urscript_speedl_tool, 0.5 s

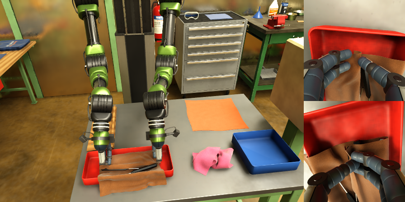R -206 672 608, 0 100 -9, 1 9 100, 0, tips 0 0 140, 12 3 144, -12 3 144. L -2 676 632, 0 100 0, 8 0 -100, 11, tips 0 15 145, 12 -13 147, -12 -13 146. Base. Camera 1560, -2 54 84, 100 4 0

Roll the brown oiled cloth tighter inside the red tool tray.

speedl(in_tool([-0.001, 0.000, -0.006, 0.00, 0.00, 0.00]), a=5) # right
rq_move(255) # right
set_thumb([0.000, 0.002, -0.001]) # right
set_index([0.000, -0.003, -0.001]) # right
set_middle([0.000, 0.000, 0.000]) # right
speedl(in_tool([0.008, -0.005, -0.009, 0.04, 0.01, 0.02]), a=5) # left
rq_move(213) # left
set_thumb([0.000, 0.010, 0.000]) # left
set_index([0.000, -0.011, 0.000]) # left
set_middle([0.000, -0.008, 0.000]) # left
set_base([0.000, 0.000, 0.000])
